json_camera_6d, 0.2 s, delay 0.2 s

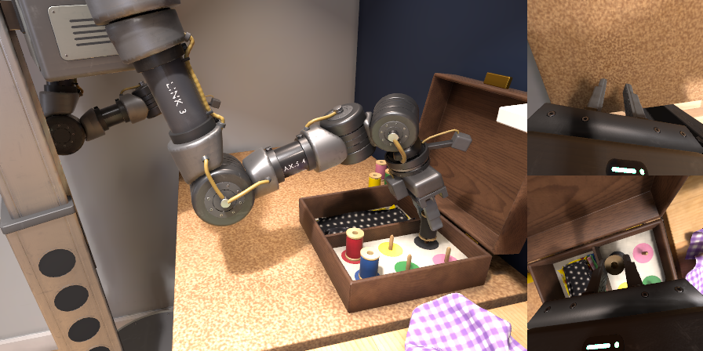R 305 77 649, 46 78 42, 11 43 -90, 29. L -174 -62 1039, 30 87 39, -15 44 -88, 31. Camera 461, -6 -90 -44
{"right": {"position": [0.305, 0.077, 0.649], "rotation": [0.879, -0.462, -0.116, 0.105, 0.427, -0.898], "gripper": 0.029}, "left": {"position": [-0.174, -0.062, 1.039], "rotation": [0.943, -0.207, -0.261, -0.148, 0.443, -0.884], "gripper": 0.031}}

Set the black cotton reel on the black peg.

{"right": {"position": [0.307, 0.089, 0.655], "rotation": [0.879, -0.463, -0.117, 0.105, 0.427, -0.898], "gripper": 0.000}, "left": {"position": [-0.174, -0.062, 1.039], "rotation": [0.943, -0.208, -0.260, -0.146, 0.443, -0.884], "gripper": 0.031}}
